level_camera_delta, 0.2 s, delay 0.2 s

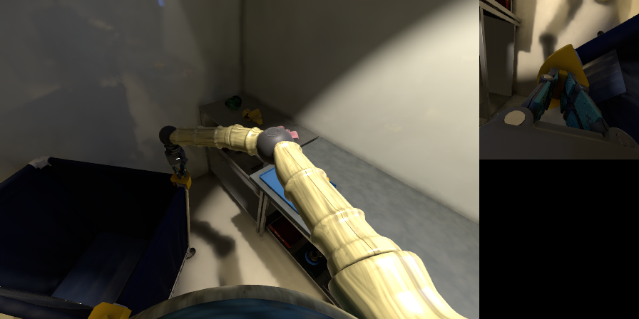R -303 705 680, 0 100 -1, -83 0 -56, 15. Base. Head -5 42. Camera 766, 0 67 74, 100 0 0

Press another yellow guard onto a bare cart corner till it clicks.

R500518499500500500485 E500500
